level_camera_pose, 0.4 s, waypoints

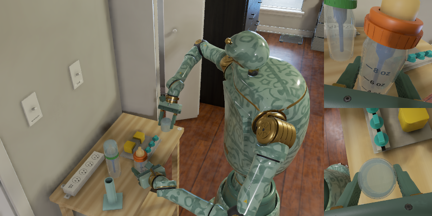R -7 1010 1237, -25 83 -50, -90 -1 44, 56. L -121 1010 950, -55 25 80, 82 0 57, 56. Base. Camera 1066, -2 59 81, 100 3 0
R498753559475583450410499544056 L470753487445525580582500557056 B500500500

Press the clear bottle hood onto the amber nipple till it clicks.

R496722554473583451412499548055 L470753487445525580582500557052
